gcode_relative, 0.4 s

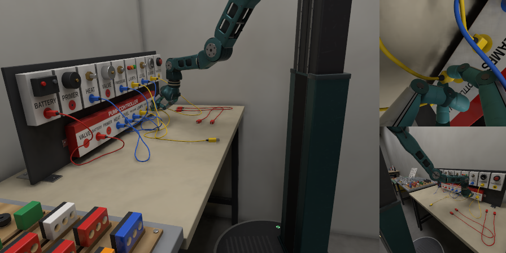R 512 -332 62, 68 -20 -70, 68 -20 71, 23, tips 0 27 114, 14 8 151, -14 8 151. Base. Camera 312 963 372, 3 -95 -30, -100 -1 -5

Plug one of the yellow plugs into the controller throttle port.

G91 G1 X10.0 Y-2.7 Z-0.5 A0.0 B0.0 C0.0 S7.8
